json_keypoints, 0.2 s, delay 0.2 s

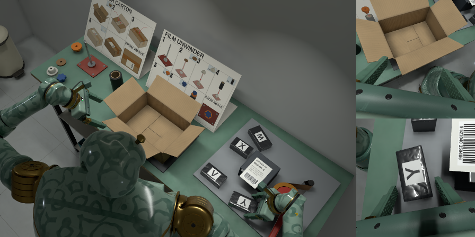R 259 -440 40, 12 52 -85, 97 -24 -1, 77. L 409 181 262, 27 -55 -79, -90 -43 -1, 110. Base. Camera -237 -253 1312, 54 12 -83, 22 -98 1
{"right": {"points": [244.1, -502.2, 141.9, 211.7, -428.3, 40.7, 305.7, -452.0, 39.7]}, "left": {"points": [375.9, 247.6, 356.6, 350.0, 153.2, 261.5, 467.2, 209.5, 262.6]}, "base": [0.0, 0.0, 0.000]}

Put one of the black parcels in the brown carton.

{"right": {"points": [245.4, -494.5, 128.6, 213.3, -420.8, 27.2, 307.3, -444.6, 26.5]}, "left": {"points": [375.8, 247.9, 356.6, 349.9, 153.5, 261.5, 467.1, 209.7, 262.6]}}
